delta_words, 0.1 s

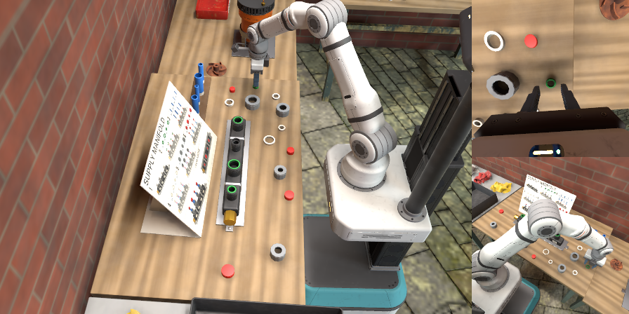R 91 1232 1390, 0 100 0, 7 0 100, 42. Base. Camera 1276, 1 78 63, 100 -1 0

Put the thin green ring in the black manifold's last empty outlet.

R down 4 B500500500
